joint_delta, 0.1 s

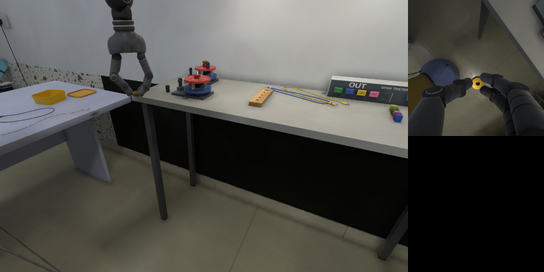R joints 124 19 -107 116 -71 26 -143, 620 26 945, 0 0 -100, 87 -50 -1, 14, tips 0 -18 176, 15 18 177, -15 19 178. Torso joints 506. Base. Camera 286 -637 1152, 62 62 -48, 70 -71 -2

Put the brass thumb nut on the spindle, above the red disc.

R498500499502501497502486t500517493i500489496m500484494 T525 B500500500
